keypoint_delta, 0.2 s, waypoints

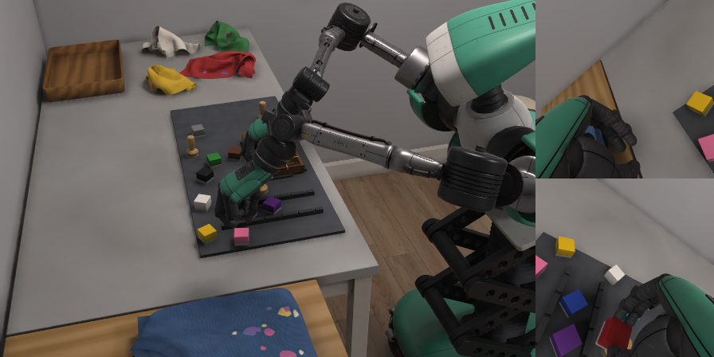R -38 807 1239, -2 100 0, -100 -2 0, 27, tips 15 25 124, 23 67 125, 6 67 125, -10 41 58, -21 41 53. L -85 779 1005, 1 100 -1, 97 0 23, 15, tips 15 -32 125, 24 -62 126, 6 -62 125, -10 -40 66, -21 -39 59. Base. Camera 1721, -2 56 83, 100 4 0

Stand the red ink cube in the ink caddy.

R496500553486501505516501498t501514497i499492498m500494498r500500500l500501499 L500500500505500501496500499t500500500i500500500m500500500r499500500l500500500 B500500500
